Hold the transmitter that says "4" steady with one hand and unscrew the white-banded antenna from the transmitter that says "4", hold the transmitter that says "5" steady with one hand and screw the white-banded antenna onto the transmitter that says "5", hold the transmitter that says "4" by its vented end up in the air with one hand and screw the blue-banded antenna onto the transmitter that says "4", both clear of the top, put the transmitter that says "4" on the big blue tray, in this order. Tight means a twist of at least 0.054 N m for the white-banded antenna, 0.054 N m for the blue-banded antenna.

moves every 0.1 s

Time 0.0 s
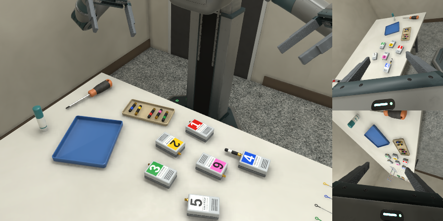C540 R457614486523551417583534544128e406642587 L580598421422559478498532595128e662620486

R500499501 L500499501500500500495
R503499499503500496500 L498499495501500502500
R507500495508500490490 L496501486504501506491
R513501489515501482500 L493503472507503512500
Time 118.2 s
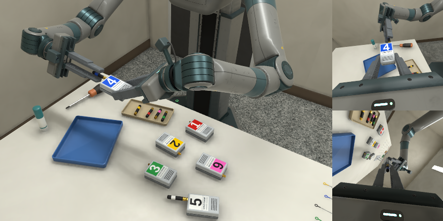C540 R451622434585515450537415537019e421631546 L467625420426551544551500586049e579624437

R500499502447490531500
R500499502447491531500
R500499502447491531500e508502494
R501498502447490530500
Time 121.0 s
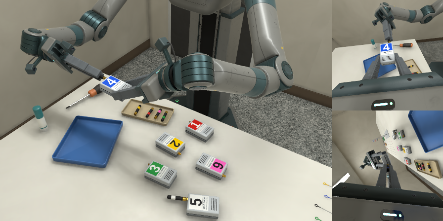C540 R451622434585515450515585550009e425633544 L467625420426552544551500586049e579624437

R501499501553509470500
R501499502553510470500
R500499502553510470500
R500499502553510469500e498497499
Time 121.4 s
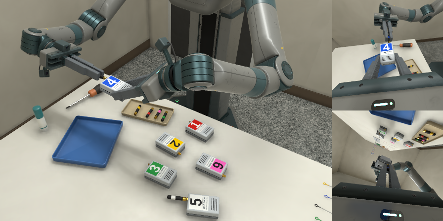C540 R451622434585515450548517586009e424633545 L467625420427552544551500586049e579624437

R500499502553509469500
R500499501553509469500
R501499501553509470500
R500499502553510470500
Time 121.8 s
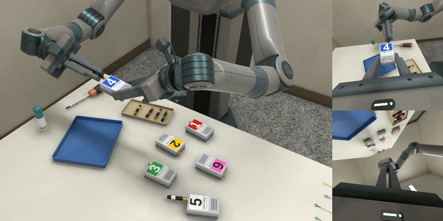C540 R451622433585515450550452572009e423632545 L467625420427552544551500586049e579624437

R501499502553510470500
R501499502553510470500e498497500
R500499502553509469500
R500499502553509469500
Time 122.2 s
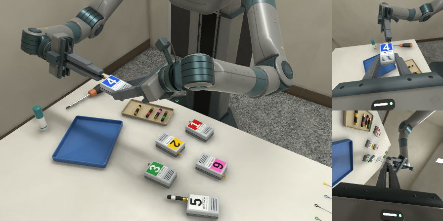C540 R451622434585515449527405517009e421631546 L467625420427552544552500586049e579624437

R500500502553509469500
R500499502553509470500
R501499502553509470500
R501499502553509470500
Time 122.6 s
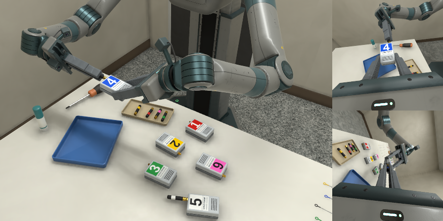C540 R451622434585515450483417447009e419629547 L467625420427552544552500586049e579624437

R501499502553510469500e495496500
R500499502553510469500
R500499502553509469500
R500498501553509470500
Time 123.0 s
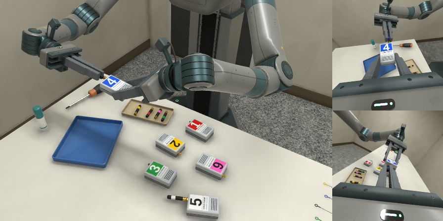C540 R451622434585515449453478415009e416628549 L467625420427552544552500586049e579624437

R500499501553509470500
R500499502553509470500e495492499
R500499502548509472500
R500499502539507477500
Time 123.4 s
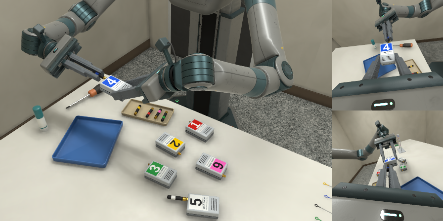C540 R451622434585515450448542425009e414626550 L467625420426551544551500586049e579624437

R500499502527505485500
R500499502514502492500
hold
hold
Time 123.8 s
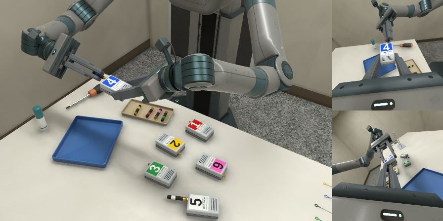C540 R451622434585515450453565440009e413625550 L467625420426551544551500586049e579624437

hold
R500499501491499506510
R500499501480497512500
R501498502466494520500
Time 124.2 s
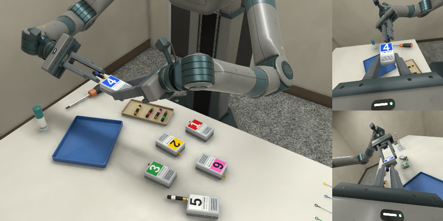C540 R451622433585515449450556434019e413625550 L467625420426551544551500586049e579624437

R501498502456492526500
R501499502450491530500
R500499501448491531500e511506493
R500499501447490531500
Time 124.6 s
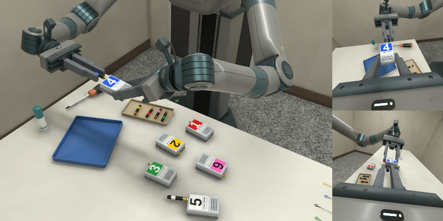C540 R451622434585516449450492414019e415627549 L467625420426551544551500586049e579624437

R500499502447490531500
R500499502447490531500
R500499502447491530500
R500498502447491530500
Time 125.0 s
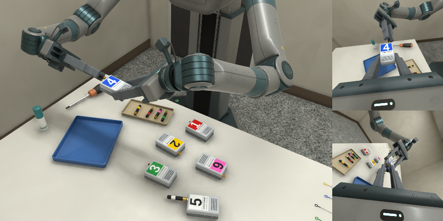C540 R451622434585515450481420443019e418629548 L467625420426551544551500586049e579624437

R500499502447491531500
R500498502447491531500
R500498501447490531500e509502493
R501499501447490531500
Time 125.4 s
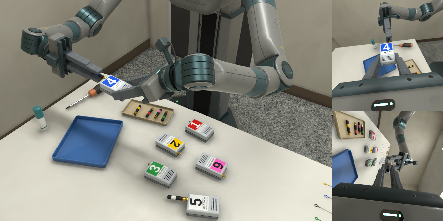C540 R451622434585515450521402505019e420630547 L467625420426551544551500586049e579624437

R501499501446490531500
R500499502447491531500
R500498502447491531500
R500499502447490531500
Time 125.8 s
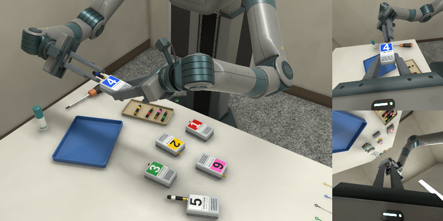C540 R451622434585516449549440564019e422632546 L467625420426551544551500586049e579624437

R501499502447490531500
R500499501447490531500e507500493
R500499502447490531500
R500498502447490531500
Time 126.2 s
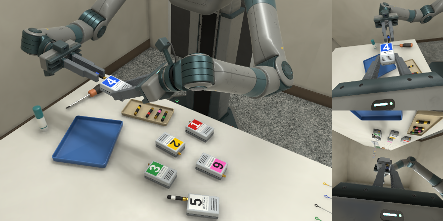C540 R451622434585515450550503586019e424633545 L467625420426551544551500586049e579624437

R500498502447490530500
R500499502447490530500
R500499501447491531500
R500499501447491531500
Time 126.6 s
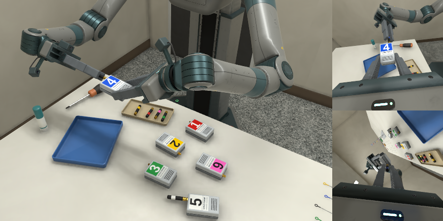C540 R451622434585515450521577560019e425633544 L467625420426551544551500586049e579624437

R501498502448491530500e506500495
R500499502456492526500
R500499502466494520500
R500499502480496512500
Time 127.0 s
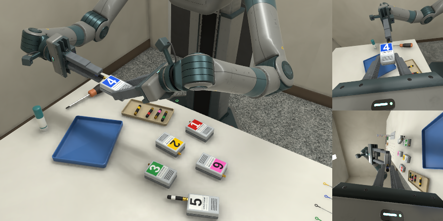C540 R451622434585515450490599514019e426633544 L467625420426551544551500586049e579624437

hold
hold
hold
R500499501500500500482
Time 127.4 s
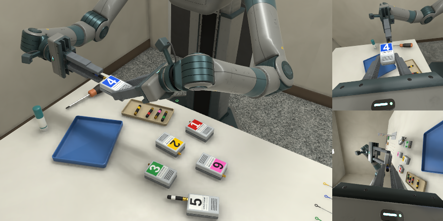C540 R451622434585516450488599510019e426633543 L467625420426551544551500586049e579624437

hold
hold
hold
R500499502502501499500
R500499502509502495500
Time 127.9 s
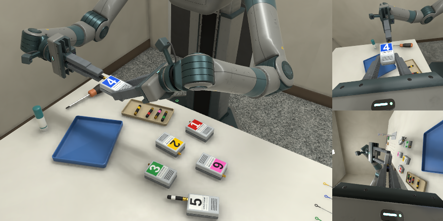C540 R451622433585515450488599510009e426633543 L467625420426551544551500586049e579624437

R500499502519504489500
R500499502533506481500
R500499502544508474500
R500499502550509471500e499497498
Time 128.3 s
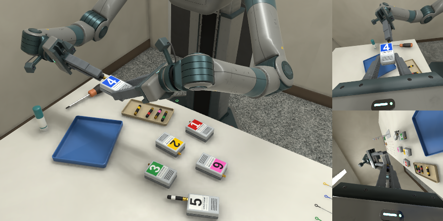C540 R451622434585515450510589544009e425633544 L467625420426552544551500586049e579624437

R500499501552509470500
R500499501553509469500
R500499501553510469500
R500499502553510470500
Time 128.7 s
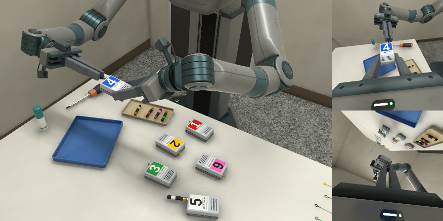C540 R451622433585514450546526585009e425633544 L467625420426552544551500586049e579624437

R500499502553509470500
R500499502553509469500e497497499
R500499502553509469500
R500499502553510470500
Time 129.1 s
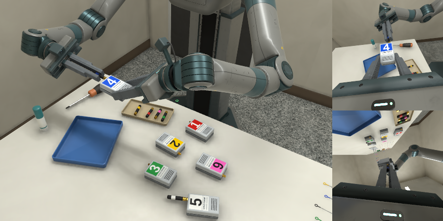C540 R451622433585514450551452572009e423632545 L467625420427552544551500586049e579624437

R500499502553509470500
R500499502553509469500
R500499502553509469500e497495499
R501499502553509470500
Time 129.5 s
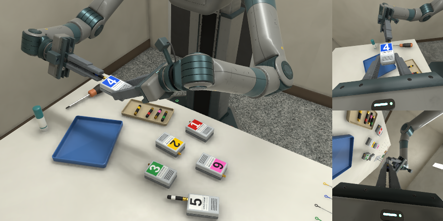C540 R451622433585514449531409526009e421631546 L467625420427552544551500586049e579624437

R501499502553509470500
R500499502553509469500
R500499502553509469500
R500499502553509469500e496494499
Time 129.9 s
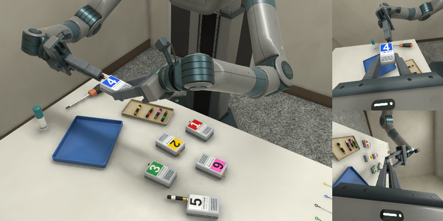C540 R451622433585515449488412454009e419630547 L467625420427552544551500586049e579624437

R500498502553509470500
R500499502553509470500
R500499502553509469500
R500499502553509469500
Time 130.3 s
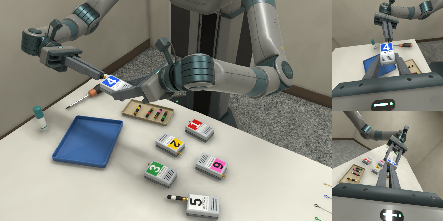C540 R451622433585515449456469416009e417628548 L467625420426551544551500586049e579624437

R500499502553509469500e495494499
R500498502553509469500
R500498502552509470500
R500498502544508475500
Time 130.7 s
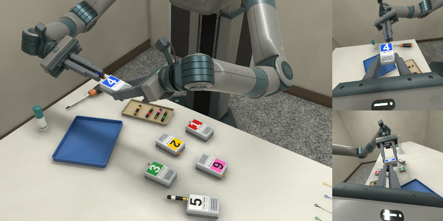C540 R451622433585515450448542425009e414626549 L467625420426551544551500586049e579624437

R500499502534506481500
R500499502520503489500
R500499502509502495500
hold
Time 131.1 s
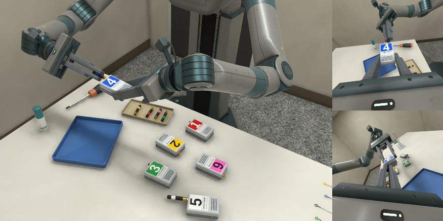C540 R451622433585515450453565440009e413625550 L467625420426551544551500586049e579624437

R500499502500500500500
hold
hold
R500499501491498506510
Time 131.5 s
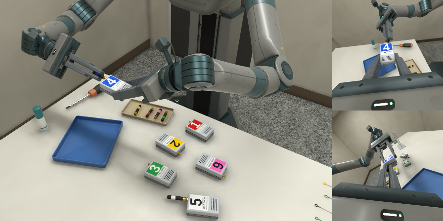C540 R451622433585515450453565440009e413625550 L467625420426551544551500586049e579624437

R500499502480497512500
R500499502466494520500e509505495
R500499502456492525500
R501499501450491529500
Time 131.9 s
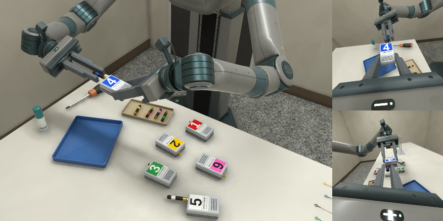C540 R451622434585515450447529420019e415626549 L467625420426551544551500586049e579624437

R501499501448491531500
R500498502447491531500
R500498502447491531500
R500499502447490531500
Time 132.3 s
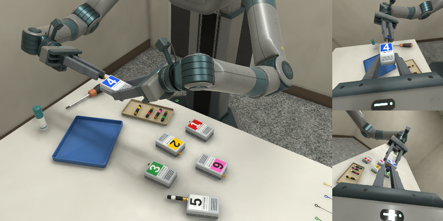C540 R451622434585515449460456420019e417628548 L467625420426551544551500586049e579624437

R501499502447490531500e510505493
R500499502447490531500
R500499501447491531500
R500498501446491531500
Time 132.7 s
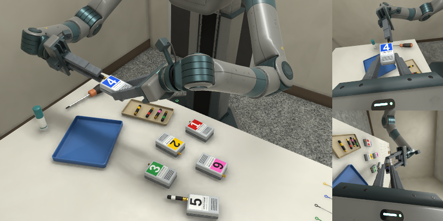C540 R451622433585516449501404472019e419630547 L467625420426551544551500586049e579624437

R501498502446490530500
R500499502447490530500
R500499502447491531500
R500499502447491531500
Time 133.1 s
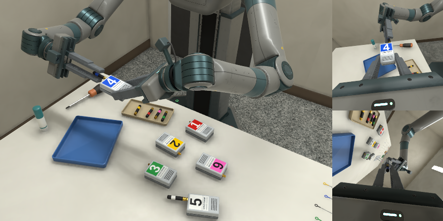C540 R451622434585515450537415537019e421631546 L467625420426551544551500586049e579624437

R500499502447491531500e508502494
R500499501447490531500
R501499501447490531500
R500498501447490531500
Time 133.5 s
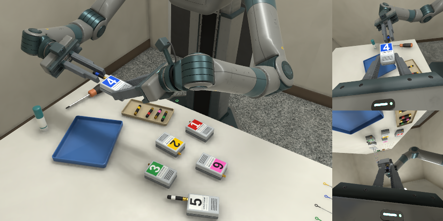C540 R452622433585515450552475581019e423632545 L467625420426551544551500586049e579624437

R500498502447491531500
R500498502447491531500
R500499502447490531500
R500499502447490531500e506499494
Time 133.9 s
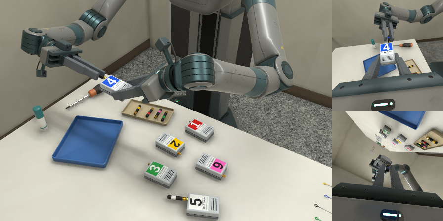C540 R451622434585516450538549579019e424633545 L467625420426551544551500586049e579624437

R500499502447490531500
R501499502447490530500
R500499501448491530500
R500499501456492525500
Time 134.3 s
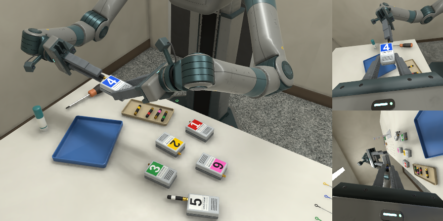C540 R451622433585515450503594533019e426633544 L467625420426551544551500586049e579624437

R500499502466494520500
R500499502480497512500
hold
hold
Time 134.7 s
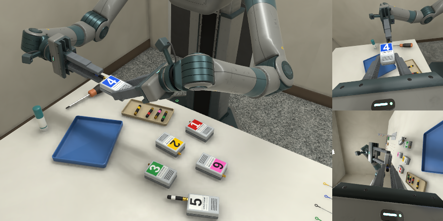C540 R451622433585515449488599509019e426634544 L467625420426551544551500586049e579624437

hold
R500499502500500500482
hold
hold
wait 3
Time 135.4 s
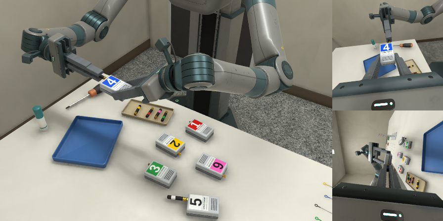C540 R451622434585515449488599509009e426634544 L467625420426551544551500586049e579624437

R500499501502500499500
R500499501509501495500
R500498501519503489500
R501499502533506481500e501498497
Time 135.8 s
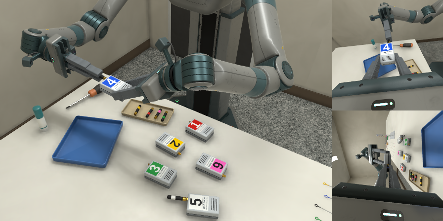C540 R451622433585515450497597524009e426633544 L467625420426551544551500586049e579624437

R500499502544508475500
R500499502550509471500
R500499502552509469500
R500499502553509469500
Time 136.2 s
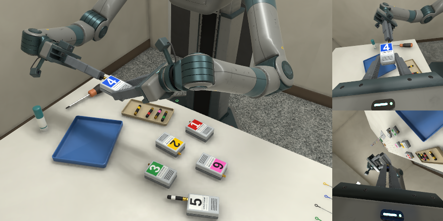C540 R451622434585515450528568568009e425633544 L467625420426552544551500586049e579624437

R500499501553509469500
R501498501553510469500e498498498
R501499502553510470500
R501499502553510470500
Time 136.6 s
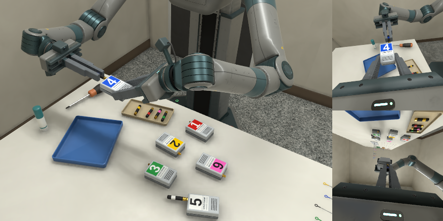C540 R452622433585515450552489585009e424633545 L467625420427552544552500586049e579624437

R500499502553509469500
R500499502553509469500
R500499502553509469500e497496499
R500499502553509470500
